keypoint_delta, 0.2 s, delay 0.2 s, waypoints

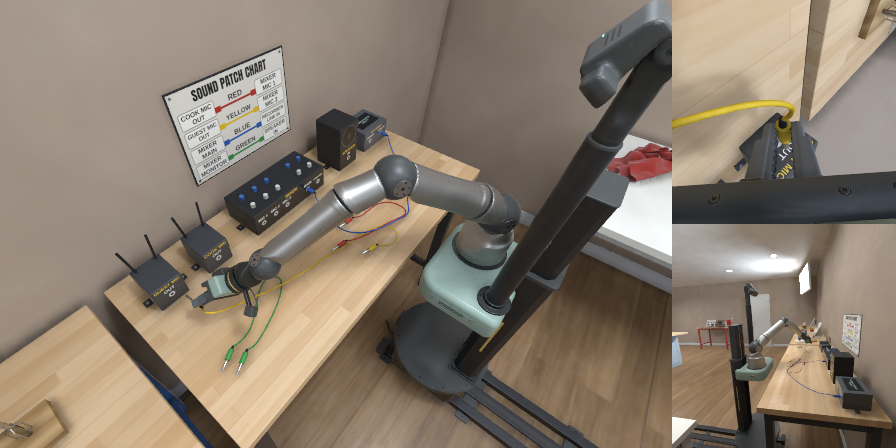R -346 796 443, -82 56 -14, -40 -72 -57, 12. Base. Camera 878, 1 74 67, 100 -1 0

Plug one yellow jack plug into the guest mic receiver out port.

R468536501490487503499504519 B499500500
